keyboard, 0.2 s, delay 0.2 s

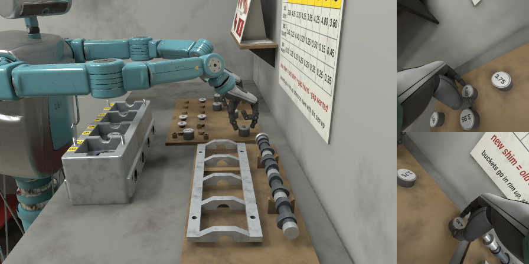R 125 384 988, 2 100 0, 99 -2 16, 22, tips 15 21 124, 16 73 125, 6 43 74. L 109 383 1236, 1 100 0, -94 1 -33, 23, tips 15 -20 124, 15 -73 125, 6 -44 74. Base. Camera 430, -2 38 93, 100 4 0

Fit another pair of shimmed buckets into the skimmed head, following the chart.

R> x21 thumb 1 9 -2 index 1 -10 -2 middle 0 0 -3 L> f1 x21 thumb 1 -10 -2 index 1 10 -2 middle 0 0 -2
